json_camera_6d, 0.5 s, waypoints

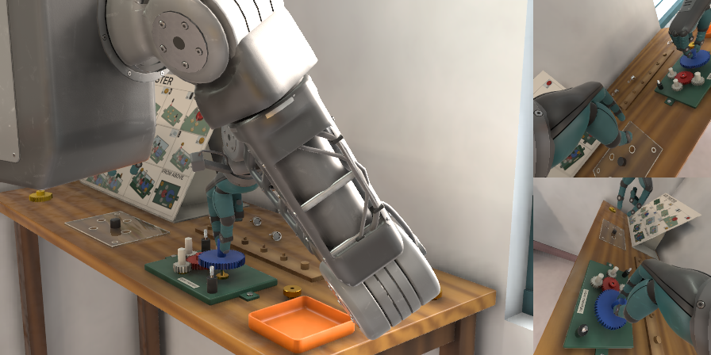R -69 102 1261, -1 97 25, -32 -24 91, 2, tips 15 34 124, 17 57 125, 6 45 63, -10 43 56. L -260 -17 1442, 1 97 25, -96 8 -26, 12, tips 15 -28 124, 15 -66 126, 7 -43 74, -10 -40 66. Base. Camera 1278, -1 -97 -24
{"right": {"position": [-0.069, 0.102, 1.261], "rotation": [-0.946, 0.069, -0.316, -0.323, -0.243, 0.915], "gripper": 0.002, "thumb": [0.015, 0.034, 0.124], "index": [0.017, 0.057, 0.125], "middle": [0.006, 0.045, 0.063], "ring": [-0.010, 0.043, 0.056]}, "left": {"position": [-0.260, -0.017, 1.442], "rotation": [0.272, 0.236, -0.933, -0.962, 0.075, -0.261], "gripper": 0.012, "thumb": [0.015, -0.028, 0.124], "index": [0.015, -0.066, 0.126], "middle": [0.007, -0.043, 0.074], "ring": [-0.010, -0.040, 0.066]}, "base": [0.000, 0.000, 0.000]}

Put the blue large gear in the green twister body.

{"right": {"position": [-0.068, 0.121, 1.265], "rotation": [-0.946, 0.066, -0.317, -0.323, -0.250, 0.913], "gripper": 0.000, "thumb": [0.019, 0.056, 0.116], "index": [0.020, 0.036, 0.116], "middle": [0.006, 0.045, 0.063], "ring": [-0.010, 0.044, 0.056]}, "left": {"position": [-0.260, -0.017, 1.442], "rotation": [0.272, 0.236, -0.933, -0.962, 0.075, -0.261], "gripper": 0.012, "thumb": [0.015, -0.027, 0.124], "index": [0.015, -0.066, 0.126], "middle": [0.007, -0.043, 0.075], "ring": [-0.010, -0.040, 0.066]}, "base": [0.000, 0.000, 0.000]}
